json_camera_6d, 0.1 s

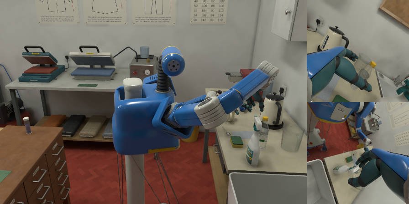R 483 22 1267, 35 86 38, -33 -27 91, 52, tips 15 13 124, 21 80 126, 4 80 125. L 564 57 1686, 46 60 -66, -87 19 -45, 94, tips 15 8 124, 21 -101 125, 4 -102 125. Base. Camera 896, 0 -92 -40
{"right": {"position": [0.483, 0.022, 1.267], "rotation": [-0.878, 0.440, -0.187, -0.328, -0.269, 0.906], "gripper": 0.052, "thumb": [0.015, 0.013, 0.124], "index": [0.021, 0.080, 0.126], "middle": [0.004, 0.080, 0.125]}, "left": {"position": [0.564, 0.057, 1.686], "rotation": [0.145, -0.780, -0.608, -0.874, 0.187, -0.448], "gripper": 0.094, "thumb": [0.015, 0.008, 0.124], "index": [0.021, -0.101, 0.125], "middle": [0.004, -0.102, 0.125]}, "base": [0.000, 0.000, 0.000]}

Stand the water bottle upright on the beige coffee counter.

{"done": true}
